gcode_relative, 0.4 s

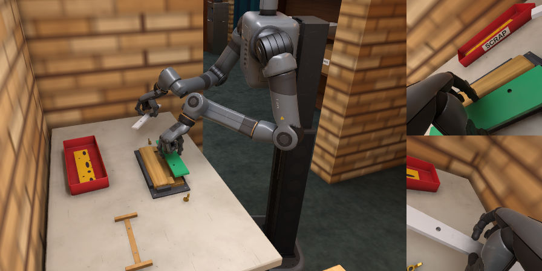R 540 -72 100, 4 0 -100, 90 -44 4, 12, tips 17 27 108, 26 65 109, 6 45 63, -14 43 56. L 417 202 61, 1 2 -100, -87 -50 -2, 32, tips 16 -12 124, 26 -76 125, 6 -45 64, -13 -42 57. Base. Camera 311 1267 696, -2 -89 -46, -100 2 0

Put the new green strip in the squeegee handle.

T1 G91 G1 X0.0 Y0.0 Z0.0 A0.0 B0.0 C0.0 S0.0
T2 G91 G1 X-0.8 Y-0.1 Z-1.2 A0.0 B0.0 C0.0 S16.3
